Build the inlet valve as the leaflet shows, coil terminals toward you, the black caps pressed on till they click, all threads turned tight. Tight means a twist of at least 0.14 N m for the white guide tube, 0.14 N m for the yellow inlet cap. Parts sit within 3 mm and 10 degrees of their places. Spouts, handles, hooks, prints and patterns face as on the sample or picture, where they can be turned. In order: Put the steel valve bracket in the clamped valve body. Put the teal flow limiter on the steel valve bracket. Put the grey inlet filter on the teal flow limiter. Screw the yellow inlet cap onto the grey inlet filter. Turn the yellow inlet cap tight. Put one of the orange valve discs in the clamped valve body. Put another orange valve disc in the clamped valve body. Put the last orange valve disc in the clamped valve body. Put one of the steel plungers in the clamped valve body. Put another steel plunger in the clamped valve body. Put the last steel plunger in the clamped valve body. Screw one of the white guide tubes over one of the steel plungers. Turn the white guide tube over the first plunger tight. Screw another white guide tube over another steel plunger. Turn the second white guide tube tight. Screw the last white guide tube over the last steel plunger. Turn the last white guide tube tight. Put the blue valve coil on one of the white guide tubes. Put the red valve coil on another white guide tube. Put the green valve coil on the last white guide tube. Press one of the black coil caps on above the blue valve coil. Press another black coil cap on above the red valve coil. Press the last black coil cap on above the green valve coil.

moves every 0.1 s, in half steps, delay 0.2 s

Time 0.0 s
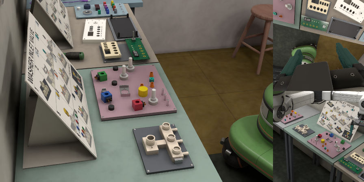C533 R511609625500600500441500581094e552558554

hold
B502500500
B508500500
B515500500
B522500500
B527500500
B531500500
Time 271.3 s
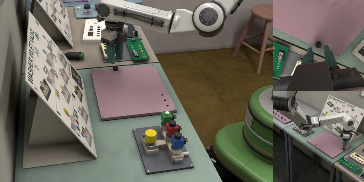C533 R486675573500600500435500424032e561617536

R500506500
R500516500
R502524502
R502530500
R500530500
R500524500500500500468
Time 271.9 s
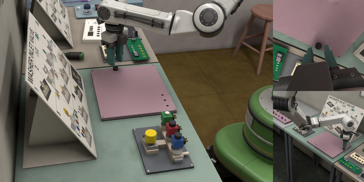C533 R487678573500600500435500424032e562618537

R500516500
R500508500
R500504500
hold
hold
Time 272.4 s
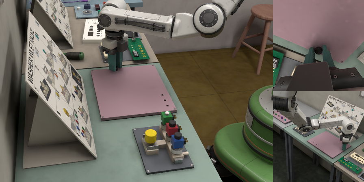C533 R487683573501600500435500424019e562619539

R500494500
R502484500
R503466494e500494484
R506452485e503490475
R516444464
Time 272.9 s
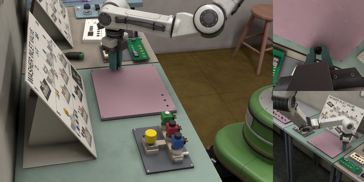C533 R487680572500600500435500424019e562618537

R525440441500500500500
R535446421
R540456411e549500450
R544468406e553498450
R543472402e553498454
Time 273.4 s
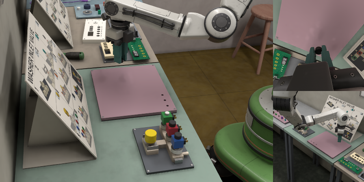C533 R494666556500600500435500424019e571618526

R543478402e554500458
R543482400e554498460
R545484400e554494464
R545486400e552492466
R545488400e551492468
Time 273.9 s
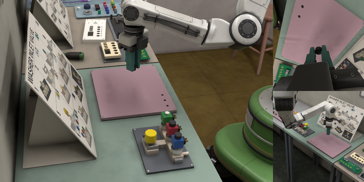C533 R505660530500600500435500424019e586618515

R545490400e549490468
R545488400e547486470
R543490400e543484471
R543494400e541484473
R543496402e537482476
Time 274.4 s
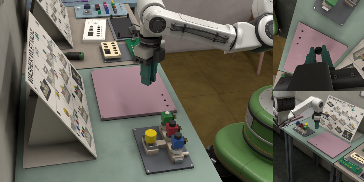C533 R517658504500600500435500424019e599615507

R540498413e532484478
R534502424e526486483
R526510443e519490490
R518514460
R510520479
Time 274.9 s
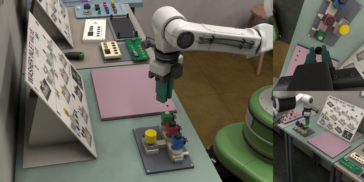C533 R526658482500600500435500424019e606611502

R503520494
R500518502
R500512502
hold
hold
